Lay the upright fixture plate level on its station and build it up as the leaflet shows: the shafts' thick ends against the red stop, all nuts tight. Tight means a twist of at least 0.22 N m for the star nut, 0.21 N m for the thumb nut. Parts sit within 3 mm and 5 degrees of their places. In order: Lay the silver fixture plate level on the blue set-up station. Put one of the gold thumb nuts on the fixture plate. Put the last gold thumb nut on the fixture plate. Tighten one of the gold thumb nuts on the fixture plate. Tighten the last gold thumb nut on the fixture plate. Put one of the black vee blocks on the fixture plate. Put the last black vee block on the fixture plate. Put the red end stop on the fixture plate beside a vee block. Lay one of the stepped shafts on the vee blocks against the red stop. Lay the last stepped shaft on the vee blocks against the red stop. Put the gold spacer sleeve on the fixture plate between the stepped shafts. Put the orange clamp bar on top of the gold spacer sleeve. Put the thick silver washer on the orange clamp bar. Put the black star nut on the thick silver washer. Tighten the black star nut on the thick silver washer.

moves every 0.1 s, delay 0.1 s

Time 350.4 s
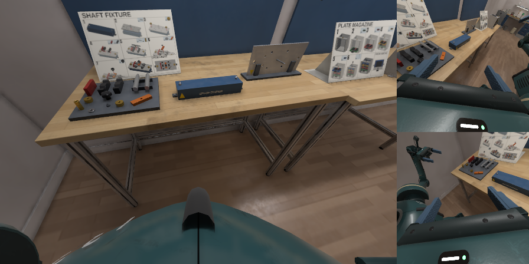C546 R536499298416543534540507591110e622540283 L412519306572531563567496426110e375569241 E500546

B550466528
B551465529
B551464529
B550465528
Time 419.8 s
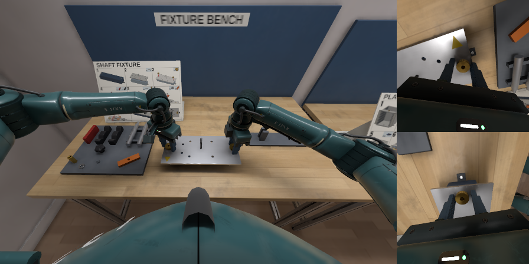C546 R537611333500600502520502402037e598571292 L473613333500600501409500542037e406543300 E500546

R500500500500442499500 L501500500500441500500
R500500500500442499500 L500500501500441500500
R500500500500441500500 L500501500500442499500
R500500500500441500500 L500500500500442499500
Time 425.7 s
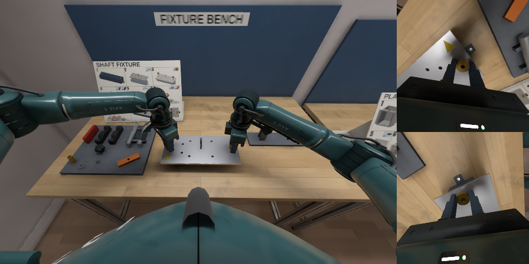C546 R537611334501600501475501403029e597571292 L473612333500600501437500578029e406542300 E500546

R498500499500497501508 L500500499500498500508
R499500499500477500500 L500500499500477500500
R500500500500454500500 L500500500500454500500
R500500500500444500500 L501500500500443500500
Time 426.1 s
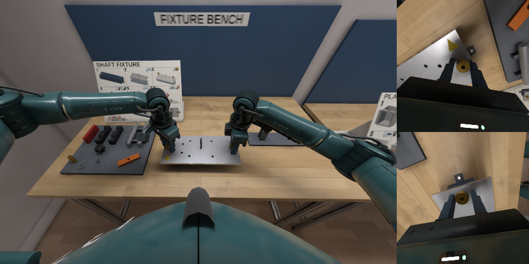C546 R537611333500600501499501400037e598571292 L473612333500600500421500561037e406543300 E500546

R500500500500442500500 L501500500500441500500
R500500500500441500500 L501500501500441500500
R500500500500441500500 L500500501500442500500
R500500500500442499500 L500500500500442500500
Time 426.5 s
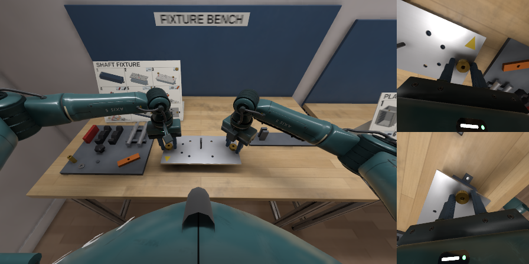C546 R537611333500600501576501435037e599567293 L473612333500600501402500478037e407544300 E500546

R500500500500442500500 L500500500500441500500e500500500
R500500500500442500500 L500500500501442499500
R501500500500442500500 L501500501501442499500
R500500500500441500500 L500500500500441500500
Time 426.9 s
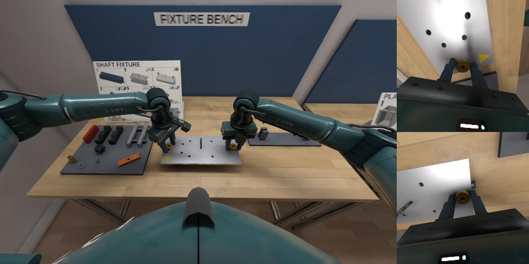C546 R537611333500600502599500516037e600563294 L473612333500600501454501411037e406545300 E500546

R500500500500441500500 L500500500500441500500
R500500500500442499500 L500500501500442500500
R500499500500442499500 L499500501500442499500
R500500500500441500500 L499500500500442499500e498501499
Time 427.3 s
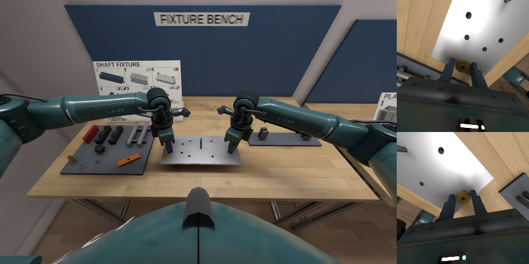C546 R537611333501600502551498586037e601560294 L473612334499600501539501408037e406547300 E500546

R500500500500441500500 L499501499500442500500
R500500500500442500500 L500500500500441500500
R500500500499442500500 L500500500500441500500
R500500500500442499500 L500500500500442500500
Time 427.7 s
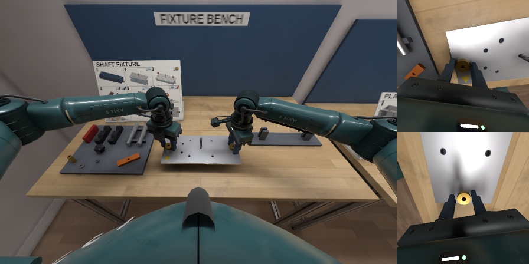C546 R537611333500600502466498594037e602557295 L473612334500600501596500472037e406548299 E500546

R500500500500442499500 L500500500500442500500
R500500500500441500500 L500500500500442500500
R500500500500441500500 L499500500500441500500
R500500500500442499500 L500500500500441500500e499501499
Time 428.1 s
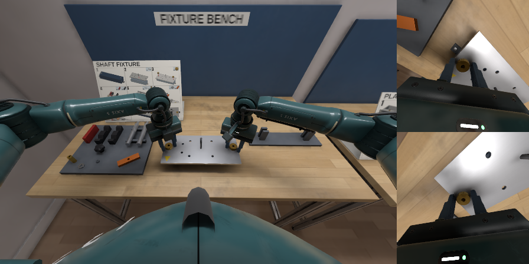C546 R537611333500600502406499533037e602555295 L473612334499600500583500555037e406550299 E500546

R500500500500442499500 L500500499500442500500
R500500500500441500500 L500500499500442500500
R501500500499445500463 L500501500500445500463
R500500500500465499500 L500500500501465500500
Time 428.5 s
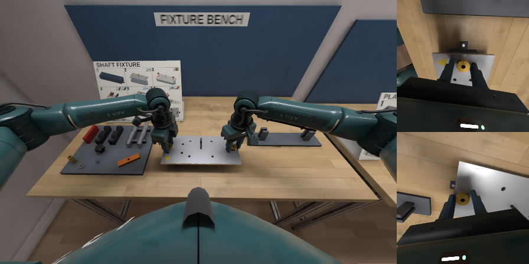C546 R537611333500600502409501458037e602553296 L473613333500600500521500598037e406552299 E500546

R499500500500490500500 L500500500500490500500
R499500500500520500500 L500500499500520500500
R499500500500544500500 L500500500500545500500
R499500500500554501500 L500500500500556500500
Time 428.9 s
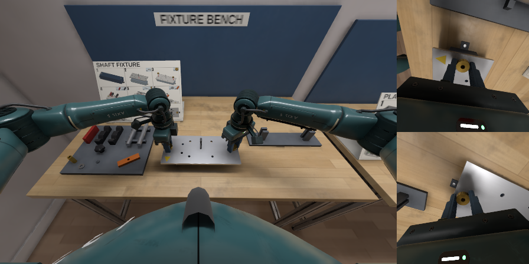C546 R537611333500600502418501443028e602552296 L473613334499600501503499600029e406552298 E500546

R500500500500556501500 L500500500500558500500
R500500500500556501500 L500500500500557500500e501492502
R500500500501556501500 L500500500500557501500
R500500500501556501500 L500500500500557501500
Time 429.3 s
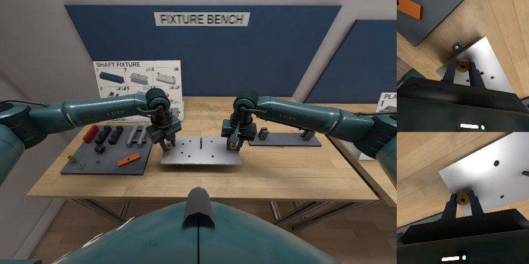C546 R537611333500600501405500531028e602555295 L473613334500600501583499555029e406550299 E500546

R501500500500556501500 L500500500500557501500
R501500500500556501500 L500500500500557501500
R501500500500556501500e501501499 L501500500500557501500
R502500499501556500500 L501500500500557501500
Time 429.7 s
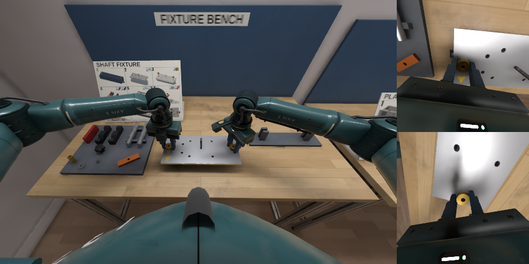C546 R536611333500600501460499592028e601557295 L473613334500600501596500473029e406548299 E500546

R502500499501556500500 L501500500500557501500
R502500499500556500500 L501500500500557501500
R502500498500556500500 L501500500501557501500e500493501
R502500498500556500500 L501500500501557500500
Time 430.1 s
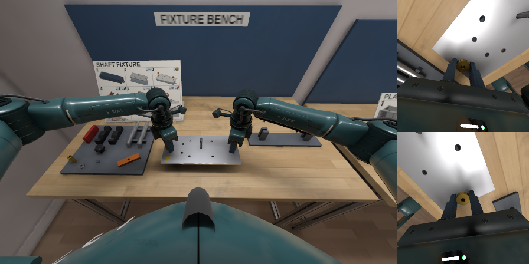C546 R536611334500600501541499591028e601559295 L473613333500600500543500410029e407547299 E500546

R502500497500556500500 L501500499501557500500
R501500497500556500500 L501500499501557500500
R501500497500554500500 L501500499501555500500
R501500497500544500500 L501500499501546500500
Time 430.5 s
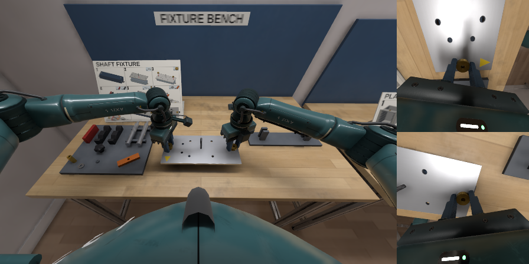C546 R537611334500600502595499530028e601561294 L473612333500600500461500408029e406545299 E500546

R501500496500535500500 L501500499501536500500
R500500497500531500500 L500500499500531500500
R500500497499530500500 L500500500500530500500
R500500498499531501500 L500500500500530500500e501494501
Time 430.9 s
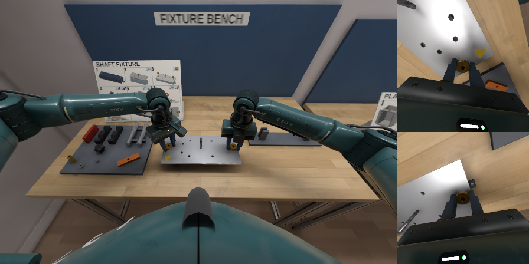C546 R537611334500600502598500479029e600564293 L473612333500600501419500441028e406545300 E500546

R501500499500531500500 L500500500500530500500
R501500500500530500500 L500500500500531500500
R501500500500530500500 L500500500500531500500
R501500501500531500500 L500500500500531501500
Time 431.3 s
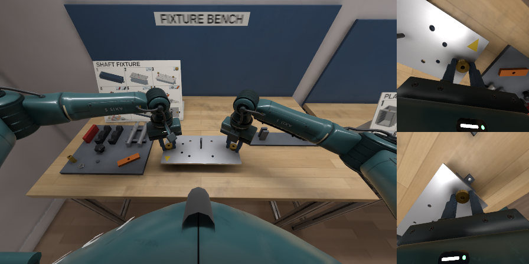C546 R536611333500600502580501440029e600566293 L473612333500600500402500480030e407543300 E500546

R502500500500530500500 L500500500500528501500
R502500500500519500500 L501500500500517500500
L501500500500508500500
hold
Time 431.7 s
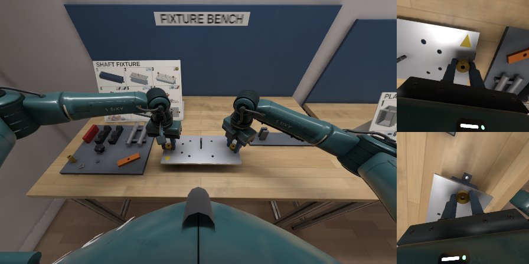C546 R536611333500600502556502417029e599567292 L473612333499600500401499511029e407543300 E500546

hold
R501500499500511500500
R501500499500520500500
R501501499500515500500
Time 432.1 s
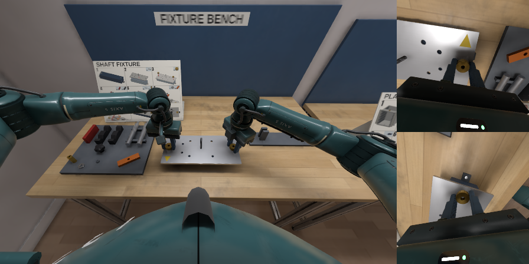C546 R537611334500600502547502412029e599568292 L473612333499600500401499512029e407543300 E500546

hold
hold
R500500500500500500500
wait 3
R501500500500500500515 L501500500500501500514
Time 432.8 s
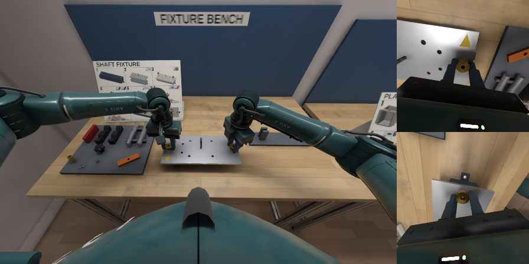C546 R536611334500600502540502408028e599568292 L473612333499600500401499512029e407543300 E500546

R501500500500500500510 L501500500500501500509
L500500500500501500500
hold
R499500500
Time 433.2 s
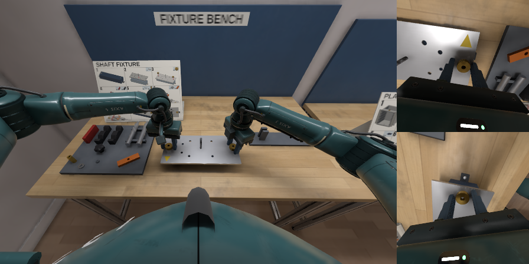C546 R537611334500600502540502408038e599568292 L473612333500600500401499513038e407543300 E500546

hold
hold
R502488499500501500500 L498487500501500500500
R505475499e505483504 L493474502502497500500
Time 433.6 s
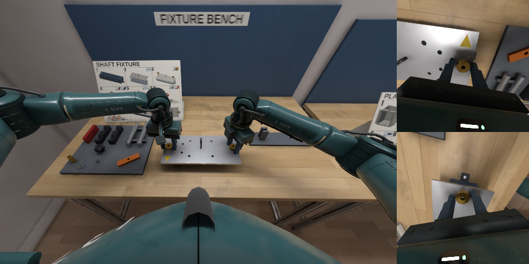C546 R536610333500600502540502408038e599568292 L473612333499600500401499513038e407543300 E500546

R512465499501495499500e512473503 L478475509504484499500
R520461499503488498500e518467499 L462484515507469498500
R529463499505486497500e524466492 L453492519509462497500
R537470498505486496500 L451497520509461496500
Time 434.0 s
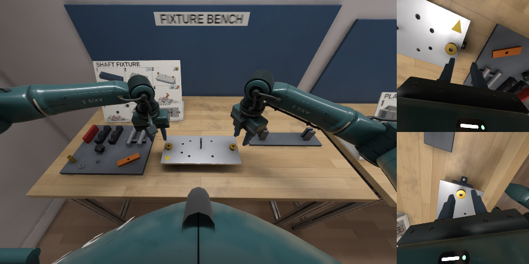C546 R543595333502600506549504413038e604558293 L461603338500600509402502482038e399539295 E500546

R543481497506486495500 L451500520509462494500
R547490497507486494500 L451500520510462493500
R549496497507486494500 L451499520510462492500
R550498497507486494500 L451499520510462490500
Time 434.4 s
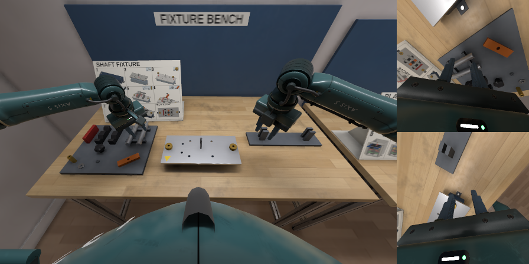C546 R562588332507598517567508426038e617550283 L440603347500597523428516432038e386540284 E500546

R550499497507486493500 L451499520509463489500
R549499497507486492500 L451501520509463488500
R547500497506487492500 L454507519509464486500
R544500498505487492500 L459515516508464485500
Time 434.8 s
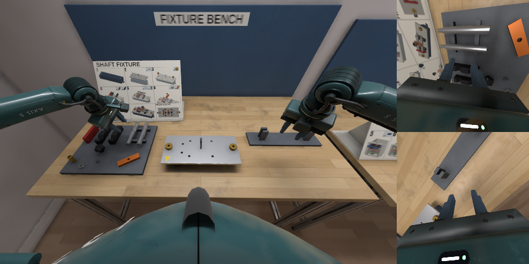C546 R584587330513595529582506442038e629547265 L418603356500593537480536409038e379542273 E500546

R538499498504487493500 L469520513506464485500
R531499498503488493500 L479523509504465484500e498507495
R522499499502492495500 L489520505503465483500e500506499
R514500499502497498500 L495515502501465483500e500504499
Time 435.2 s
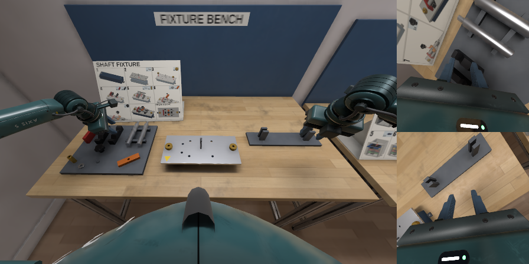C546 R599587329517591537591500458038e635543250 L406612361500590544537541417038e376546269 E500546

R508500499 L499508500500466483500
R504500500 L501502500500465483500
L501500500500465483500
L500501500500465483500
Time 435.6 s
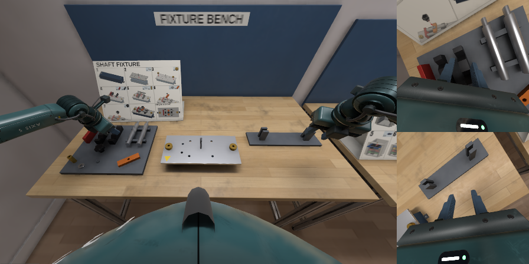C546 R602587329517591538591500460038e635542247 L406614361500589545582525449038e376547269 E500546

R500500500 L500500500500465483500
L500500500500468484500
L500499500500480489500
L500500500500493496500
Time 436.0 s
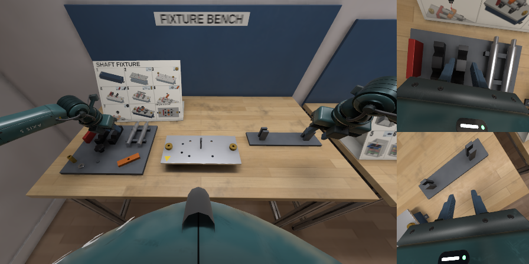C546 R602587329517591538591500459038e635542247 L406615361500589545600503494038e377549268 E500546

hold
hold
hold
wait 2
L499508500
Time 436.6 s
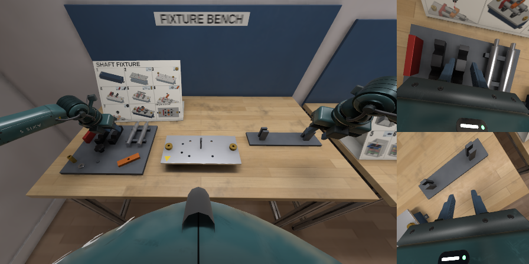C546 R602587329517591538591500459038e635542247 L406615361500589545600501497038e376549268 E500546

L498516499
L498518499500499499500
L499514500
L500508500500500500500
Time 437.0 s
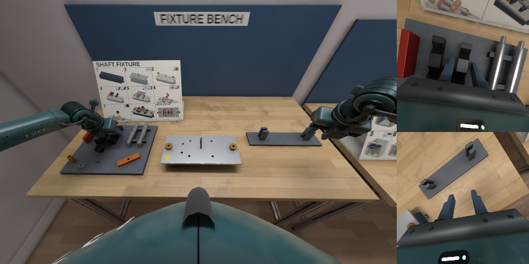C546 R602587329517591538591500459038e635542247 L405621360501589545600500498038e377551268 E500546

L500503500
hold
L500500500500500500462
hold
